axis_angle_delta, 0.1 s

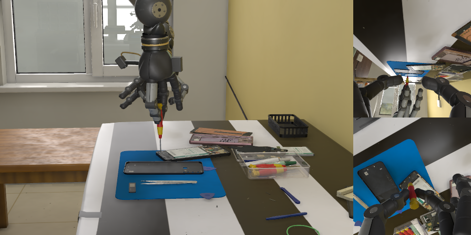R 333 65 801, 5 9 -99, 35 93 11, 5, tips 0 -12 144, 23 78 145, 0 11 146, -23 78 145. L 347 263 786, 0 -71 -70, 100 0 0, 29, tips 0 25 129, 23 -102 129, 0 -22 131, -23 -103 129. Base. Camera 307 -1061 1051, 6 97 -22, 100 -6 0

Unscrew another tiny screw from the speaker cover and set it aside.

right position: 0.2 -0.1 -0.3; rotation: -0.01 0.02 1.00 29.0; gripper: 0.0; thumb: 0.0 1.8 -0.9; index: 0.0 0.0 -0.1; middle: 0.0 -3.0 -1.6; ring: 0.0 0.0 0.0
left position: 0.0 0.0 0.0; gripper: 2.9; thumb: 0.0 0.1 0.0; index: 0.0 0.0 0.0; middle: 0.0 0.0 0.0; ring: 0.0 0.1 0.1
